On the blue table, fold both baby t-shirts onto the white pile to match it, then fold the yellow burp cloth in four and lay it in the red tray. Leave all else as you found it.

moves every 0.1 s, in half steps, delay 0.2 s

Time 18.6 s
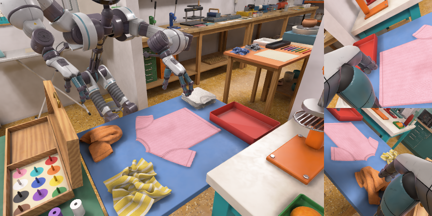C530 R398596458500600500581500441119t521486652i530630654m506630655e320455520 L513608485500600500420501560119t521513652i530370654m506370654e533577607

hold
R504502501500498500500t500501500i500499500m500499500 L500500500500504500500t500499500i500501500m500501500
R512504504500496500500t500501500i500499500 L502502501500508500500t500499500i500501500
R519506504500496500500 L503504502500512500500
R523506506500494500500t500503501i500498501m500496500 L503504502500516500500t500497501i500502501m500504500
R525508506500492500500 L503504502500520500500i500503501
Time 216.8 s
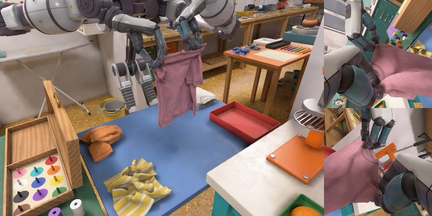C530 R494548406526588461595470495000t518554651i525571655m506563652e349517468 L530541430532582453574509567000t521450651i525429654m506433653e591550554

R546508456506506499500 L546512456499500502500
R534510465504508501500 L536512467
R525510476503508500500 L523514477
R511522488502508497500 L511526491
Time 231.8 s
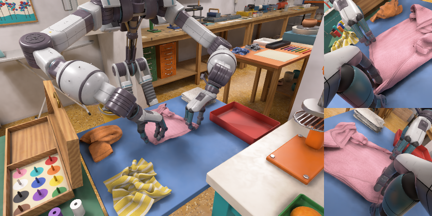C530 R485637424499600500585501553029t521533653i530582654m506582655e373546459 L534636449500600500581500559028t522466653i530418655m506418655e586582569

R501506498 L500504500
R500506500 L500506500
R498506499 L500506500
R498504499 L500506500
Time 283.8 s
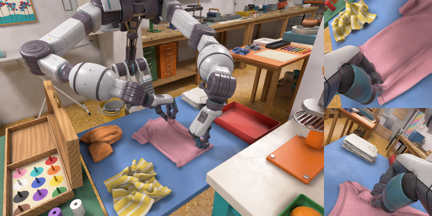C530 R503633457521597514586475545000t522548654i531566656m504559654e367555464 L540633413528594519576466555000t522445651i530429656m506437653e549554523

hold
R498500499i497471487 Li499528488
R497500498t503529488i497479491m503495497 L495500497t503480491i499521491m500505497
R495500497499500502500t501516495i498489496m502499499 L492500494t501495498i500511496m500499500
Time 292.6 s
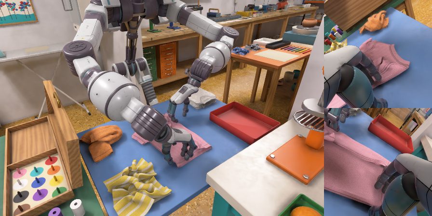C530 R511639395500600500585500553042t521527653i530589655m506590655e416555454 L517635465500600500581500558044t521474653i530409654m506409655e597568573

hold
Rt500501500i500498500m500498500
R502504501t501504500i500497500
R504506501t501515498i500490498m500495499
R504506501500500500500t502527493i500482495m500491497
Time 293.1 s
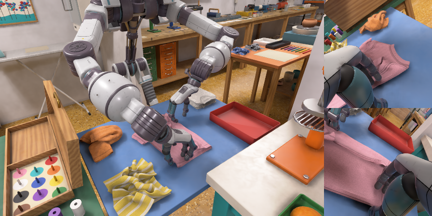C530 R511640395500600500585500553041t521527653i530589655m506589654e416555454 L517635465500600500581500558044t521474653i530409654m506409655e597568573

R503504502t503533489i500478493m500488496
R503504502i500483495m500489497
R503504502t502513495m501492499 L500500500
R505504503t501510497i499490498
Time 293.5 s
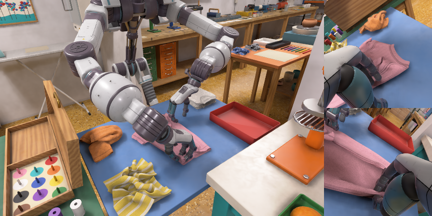C530 R512640396500600500585500553002t523553647i530572650m506578651e417556455 L517635465500600500581500558044t521474653i530409654m506409655e597568573

R505506503t501509498
R505506503t501507498i499491498m500498500
R505508503t501506499i500492498m500498501
R505508503t501505499
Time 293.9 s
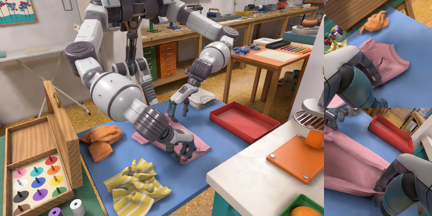C530 R513640396500600500585500553000t522553648i529572652m507573651e417556455 L517635465500600500581500558044t521474653i530409654m506409655e597568573

R505506503500500500500t501508498i500492498m500497500
R505506503t502511496i500490497m500497499
R505508503t502515495i500488496m500496499
R507508505t503521491i500484494m500494498
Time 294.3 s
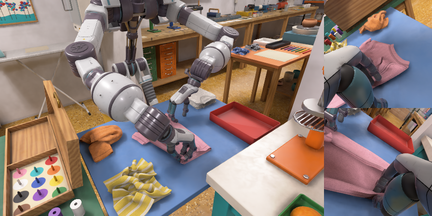C530 R514640397500600500585500553000t522551649i530570652m506571652e417556455 L517635465500600500581500558044t521474653i530409654m506409655e597568573

R507506505t503522491i499484494m500494498
Rt503524490i499482493m500494498
R505508503t503524489m500495498
R505508503t503525489i499480492m500494498
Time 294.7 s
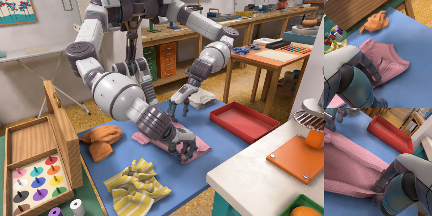C530 R515640398500600500585500553000t522552650i530570653m506568651e418556455 L517635465500600500581500558044t521474653i530409654m506409655e597568573

R507506505
hold
R503508502t503526488i498479491m501494498
Rt503527488
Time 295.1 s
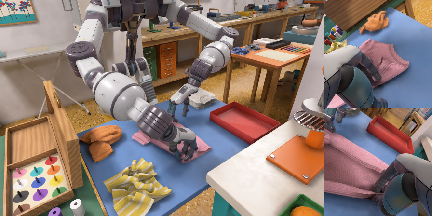C530 R516640398500600500585500553000t523552650i531569653m506566651e418556455 L517635465500600500581500558044t521474653i530409654m506409655e597568573

hold
hold
Ri502478491m500494497
hold
R500508500t505528487m500493497
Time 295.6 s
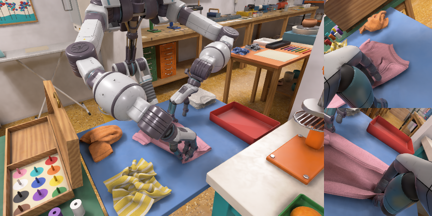C530 R516640398500600500585500553000t521552651i527570654m506566652e418556455 L517635465500600500581500558044t521474653i530409654m506409655e597568573

hold
hold
Ri497478490 L493500495
L487500491
L480502486
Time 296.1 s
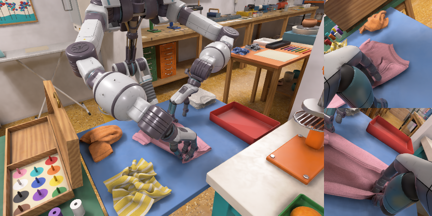C530 R516640398500600500585500553000t523552651i532569654m506565652e418556455 L517635465500600500581500558044t521474653i530409654m506409655e597568573

Ri493480491 L480502483
Ri492481492 L477502484
L477502484
Ri497479490m501493497 L477502484
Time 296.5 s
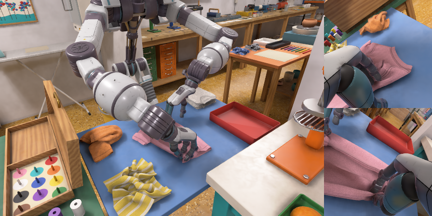C530 R516640398500600500585500553000t522553650i533567654m506565652e418556455 L513635462500600500581500558044t521474653i530409654m506409655e595569570

Rt506528488i500478490 L477502481502500501500
L477502481
Rt507528487i503477490 L475500480500498500500
Rt506529487m501490496 L474500482e486496478
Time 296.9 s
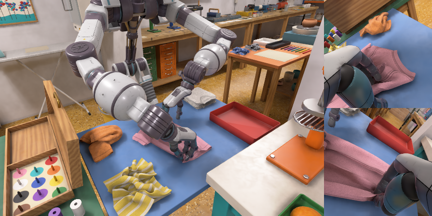C530 R516640398500600500585500553000t519553651i527569654m506566653e418556455 L508635459500600501581500558044t521474653i530409654m506409655e592570566

L474500482
Rm500490495 L474500482
L475502480500498500500
Rt504529486 L475500480
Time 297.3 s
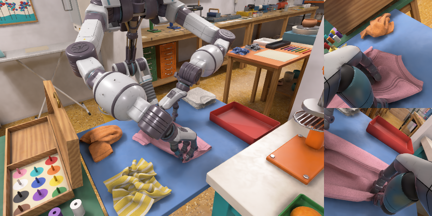C530 R516640398500600500585500553000t522553651i535567654m507566654e418556455 L502635455500600501581500559044t521474653i530409654m506409655e588569561

Ri494478490 L474500482
L475500483500498500500
L475502483
L480502483497498500500
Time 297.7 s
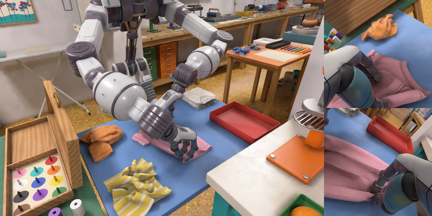C530 R516640398500600500585500553000t521553651i534567654m505566653e418556455 L497635451500600501580500560044t521474653i530409654m506409655e584570556

L480502483
L482500485500498500500
L483500486e487494484
L488502489e493494490
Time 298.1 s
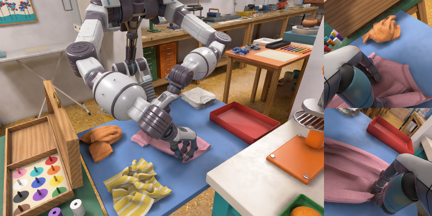C530 R516640398500600500585500553000t521553651i533567654m505565653e418556455 L492635448500600500579500561045t521475653i530409654m506409655e580571553

hold
hold
hold
hold
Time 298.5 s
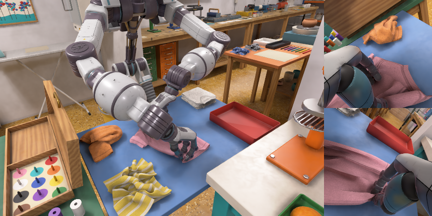C530 R516640398500600500585500553000t521553651i533567654m505565653e418556455 L490635446500600501579500561045t521475653i530409654m506409655e578570550

hold
hold
L501502498
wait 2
L503500500494500508500
L504498501490500515500
L507498505485500521500
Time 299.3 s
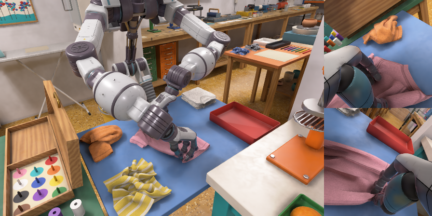C530 R516640398500600500585500553000t521553651i533567654m505566653e418556455 L490635446499600500579501561045t521475653i530409654m506409655e578570550

L507498505483500525500
L508500503484500523500
L506500502487500518500
L503502500492500511500
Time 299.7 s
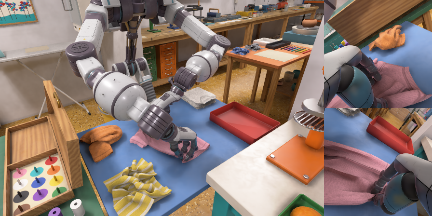C530 R516640398500600500585500553000t521553651i533567654m505565653e418556455 L490634446484598489578519560045t521475653i530409654m506409655e582577559

hold
hold
hold
hold
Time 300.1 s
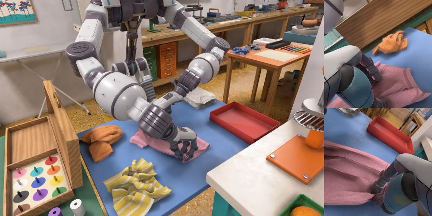C530 R516640398500600500585500553000t521553651i533567654m505565653e418556455 L491633446478596484576527559045t522475653i530409654m506409655e583582564

hold
L498502499
hold
Lt499500500
L500504500
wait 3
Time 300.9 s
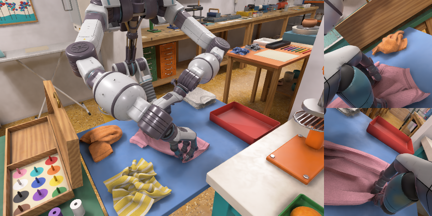C530 R516640398500600500585500553000t521553651i533567654m505566653e418556455 L490634447478596484576527559045t521474653i530409654m506409655e582582564

Lt501500500
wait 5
L500504497
hold
Lt501501500
hold
hold
hold
L503502500
L505502503
L510504507502500501500
L511506508t501501501
L513504509
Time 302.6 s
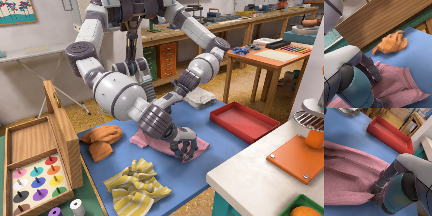C530 R516640398500600500585500553000t521553651i533567654m505566653e418556455 L491634447478596484576527559045t522474653i530409654m506409655e583582565

L515504510t500501501
L516506512
L516508512
L516506512t499503500
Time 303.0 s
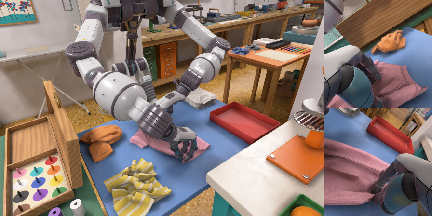C530 R516640398500600500585500553000t521553651i533567654m505566653e418556455 L493634449477596485576527559043t522473654i530409654m506409655e584582567

L518506513t499505500
L519508511t499506500
L519508511t499507500
L517508510
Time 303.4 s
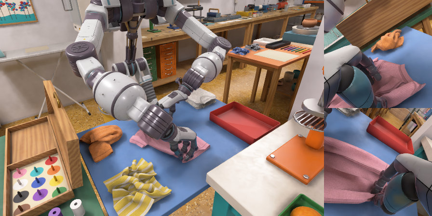C530 R516640398500600500585500553000t521553651i533567654m505566653e418556455 L497635452477596485576527559041t522471653i530409654m506409655e587582570

L516508512t499508501
L515508510t499509501
L516508509
L513508506500500503500t500510501
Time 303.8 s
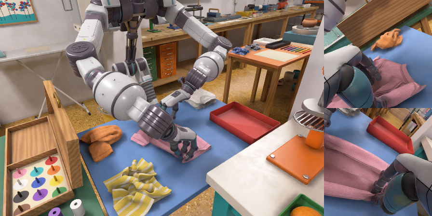C530 R516640398500600500585500553000t521553651i533567654m505566653e418556455 L500635454477596485576527559041t521471652i530409654m506409655e589582574

hold
hold
Lt500509502
Lt500510502
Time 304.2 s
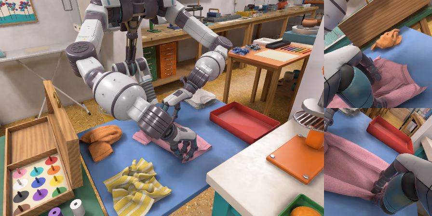C530 R516640398500600500585500553000t521553651i533567654m505566653e418556455 L502635456477596485576528559043t521473653i530409654m506409655e590583576

hold
hold
hold
hold
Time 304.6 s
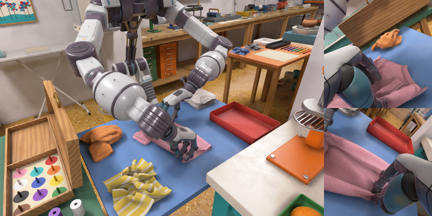C530 R516640398500600500585500553000t521553651i533567654m505566653e418556455 L502634456477596485576528559044t521474654i530409654m506409655e590583576

Lt501510501
L501502498
L503496500
L506490502500500500500t501508500
L506480502t500504499
L503472500501500498500t500500499
L493472493508498489500t500493499
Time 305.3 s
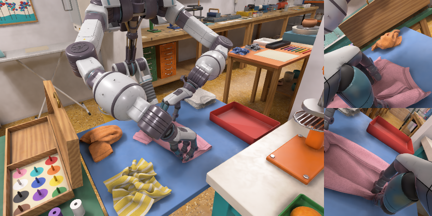C530 R516640398500600500585500553000t521553651i533567654m505566653e418556455 L502633456477596485576527559052t522481654i530409654m506409655e591582576

L483476486514496480500t500492500
L473480479517496475500
L468486473518496474500
L466492469520496472500e462448415
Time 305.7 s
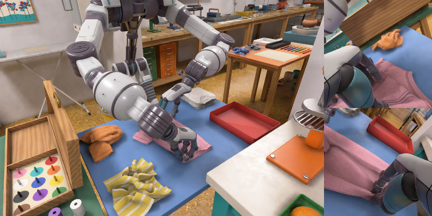C530 R516640398500600500585500553000t521553651i533567654m505566653e418556455 L502627455484598490577519561048t522478653i530409654m506409655e591576570

L466500469518494474500e455452414
L464504467517492475500
L463512469518490478500
L463514469517492480500
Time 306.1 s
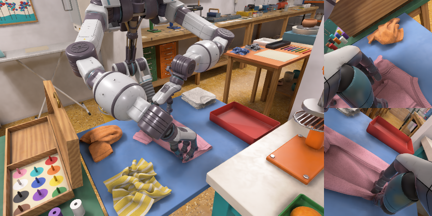C530 R516640398500600500585500553000t521553651i533567654m505566653e418556455 L496626450503600504576495565045t522475654i530409654m506409655e583566553

L465518470514494483500
L470520474510494485500
L476518478509494487500
L485510487
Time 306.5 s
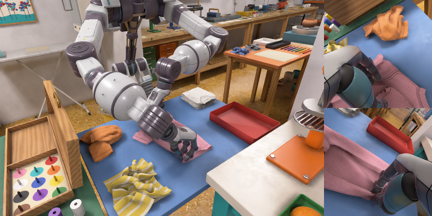C530 R516640398500600500585500553000t521553651i533567654m505566653e418556455 L488628444517597517570476568045t522475654i530409654m506409655e570561538

hold
hold
L503500500500500500500
L501502498
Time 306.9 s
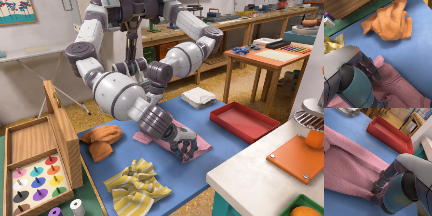C530 R516640398500600500585499553000t521553651i533567654m505566653e418556455 L485631442522595521566469568045t522475654i530409654m506409655e563560533

hold
L496508495498498503500
L493512490494496505500
L488514486491494509500
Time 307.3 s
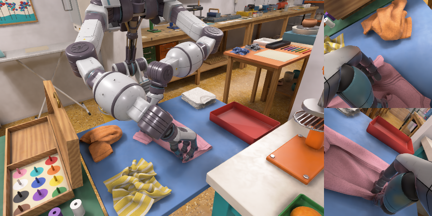C530 R516640398500600500585500553000t521553651i533567654m505566653e418556455 L485631442522595521566469568045t522475654i530409654m506409655e563560533

L484512484490494510500e503512510
L483510483489496512500
L481508482488496511500
L479508481488496511500
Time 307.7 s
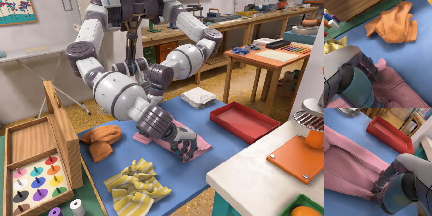C530 R516640398500600500585500553000t521553651i533567654m505566653e418556455 L482633439516597517565477572045t522475654i530409654m506409655e563563534

L481504479489496509500
L481504479490496507500
L479506478491496509500
L481506479491496509500
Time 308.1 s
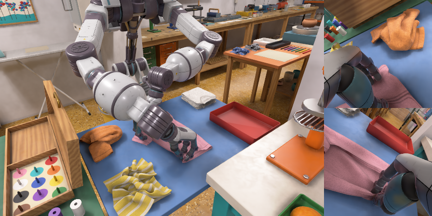C530 R516640398500600500585500553000t521553651i533567654m505566653e418556455 L478634435508599509564488576045t522475654i530409654m506409655e562567536

L484504481493498507500
L485504482492498504500
L487504484492498504500
L491502489495498504500
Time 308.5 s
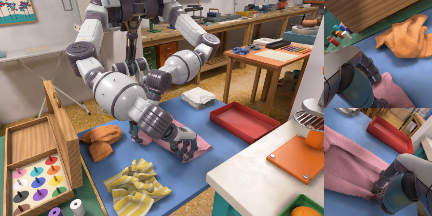C530 R516640398500600500585500553000t521553651i533567654m505566653e418556455 L473635430503600504563496578045t522475654i530409654m506409655e560570536

hold
hold
hold
hold
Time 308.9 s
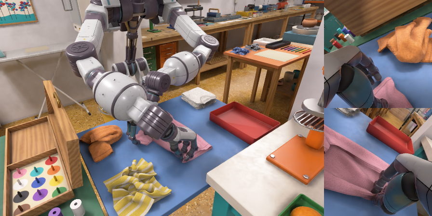C530 R516640398500600500585500553000t521553651i533567654m505566653e418556455 L471635428500600500562500579045t522475654i530409654m506409655e559571536

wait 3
L500496500500496500500t499499500m500501500
L499490502500494500500t500494499i500503500m500503499
L498490506500492500500t500499500i500501500m500502500
L498498510502488501500t500497500i500503500m500503500e511498505
L498508513502488501500t500494499i500504499
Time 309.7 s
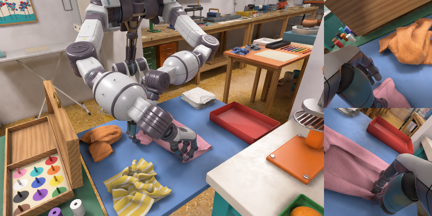C530 R516640398500600500585500553000t521553651i533567654m505566653e418556455 L471633428500600500559500580041t522472653i530411654m506411654e559571536

L498512513500492500500t500499500i500501500
L500510507t500497500i500502500m500502500
Lt500502501i500500501m500500499
L500502500m500499500
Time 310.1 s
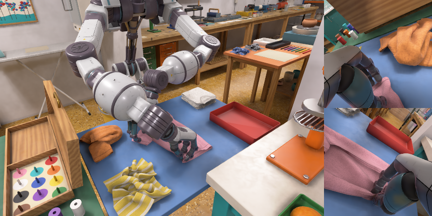C530 R516640398500600500585500553000t521553651i533567654m505566653e418556455 L471635431500600500553500585035t522469653i530413654m506413655e561572538

Lt500502500m500499500
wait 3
L500504497
L498508499
L500508500
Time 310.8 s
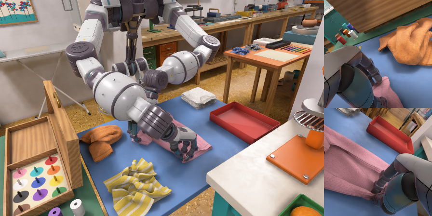C530 R516640398500600500585500553000t521553651i533567654m505566653e418556455 L471635431500600500554500584037t522471653i530414655m506413654e561572538

L500506500
L501506498
L501508498
L501508498
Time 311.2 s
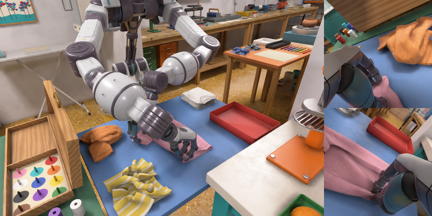C530 R516640398500600500585500553000t521553651i533567654m505566653e418556455 L470636431500600500554500584037t522471653i530414655m506413654e561573538

L501508498
hold
L501508498i500499500
hold
hold
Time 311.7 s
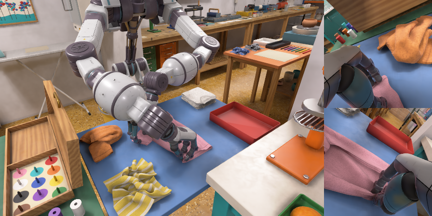C530 R516640398500600500585500553000t521553651i533567654m505566653e418556455 L470637431500600500554500584037t522471653i530414655m506413654e561574538

Lt500498500i500501500m500501500
L502506501t500495499i500503499
L505506503t501487497i500508498m500504499
L505506503t502476494i499515496m500507498
L505506503t503468489i499521494m500511497
L504504505t503474490i500517494m500510497
L505504503t502483493i500512496m500508498
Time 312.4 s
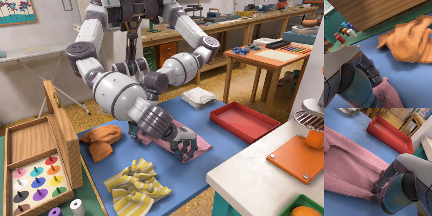C530 R516640398500600500585500553000t521553651i533567654m505566653e418556455 L471637432500600500554500584019t522459651i530422653m506417653e561574539

L505504503i500514496m500505499
L505504503t502484494m500504499
L507506505i499516495m500504500
L507508505t502483494m500504500
